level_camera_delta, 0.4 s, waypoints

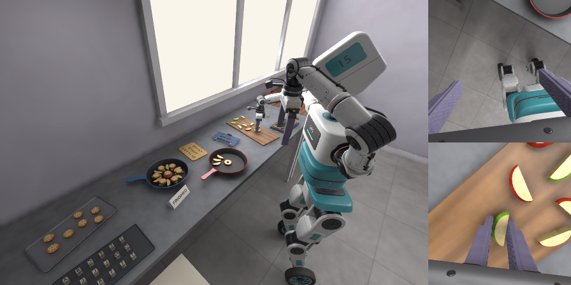R 347 823 1362, -1 100 0, 18 0 98, 22. L 281 424 684, 0 100 0, 13 0 99, 128. Base. Camera 1718, 0 57 82, 100 0 0

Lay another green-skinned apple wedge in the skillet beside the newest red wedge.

R500464499500500500498 L500500500 B500500500
